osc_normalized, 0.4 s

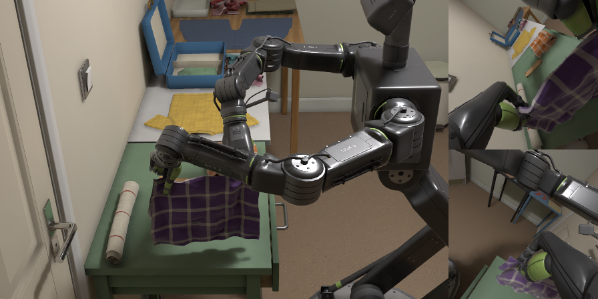R 403 216 1014, -13 1 -99, -5 100 1, 0, tips 11 36 124, 18 50 125, 5 51 124, -10 43 56, -22 42 51. L 612 222 987, 25 -1 -97, -6 100 -3, 0, tips 14 -37 125, 24 -47 125, 7 -49 126, -10 -43 56, -22 -42 51. Base. Camera 398 1498 1828, 4 -87 -50, -100 -3 -3

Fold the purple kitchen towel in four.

[0.004, 0.021, -0.015, -0.006, 0.009, -0.020, 1.00, 0.000, 0.000, 0.000, 0.000, 0.000, 0.000, 0.000, 0.000, 0.000, 0.000, 0.000, 0.000, 0.000, 0.000, 0.000, 0.011, 0.012, -0.004, 0.029, -0.030, -0.024, 1.00, 0.000, 0.000, 0.000, 0.000, 0.000, 0.000, 0.000, 0.000, 0.000, 0.000, 0.000, 0.000, 0.000, 0.000, 0.000, 0.000, 0.000, 0.000]
